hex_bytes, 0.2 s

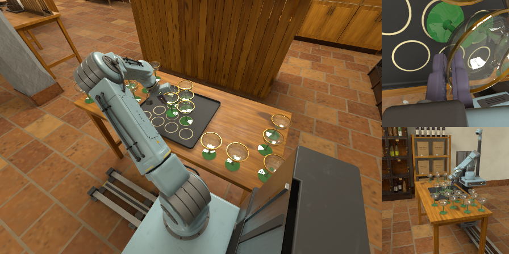R -150 589 683, 38 92 2, 92 -38 2, 6. Base. Camera 706, 0 76 64, 100 0 0

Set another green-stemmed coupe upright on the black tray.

7F67B9884800800800FF0800800800
